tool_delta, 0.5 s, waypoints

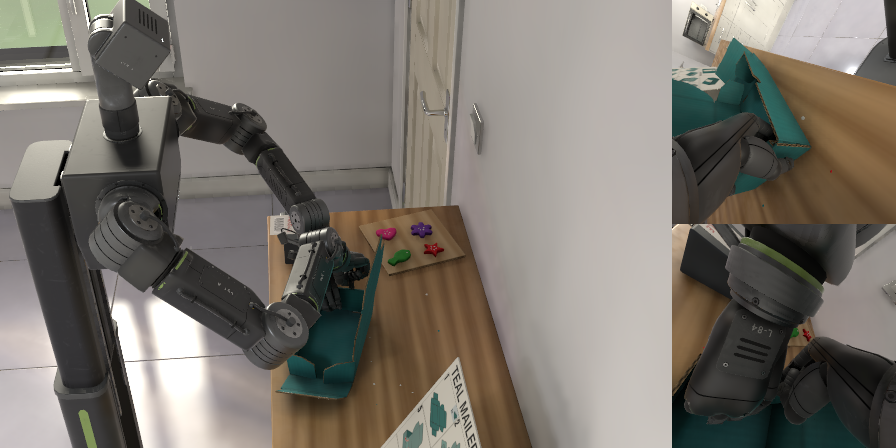R 7 1323 1517, 13 99 -7, 50 0 87, 0, tips 18 37 68, 14 43 105, 5 36 63, -8 34 56, -18 33 50. L -49 1375 1530, 27 95 18, 4 -20 98, 4, tips 12 -37 103, 17 -53 105, 3 -55 105, -11 -56 102, -23 -69 92. Base. Camera 1397, -1 60 80, 100 2 0

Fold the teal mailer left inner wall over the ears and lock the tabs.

R494481486500500500500t499500500i500498500m500500501r500500500l499499500 L500502504499500500496t507470481i499521491m501509496r500506499l500500500 B500500500
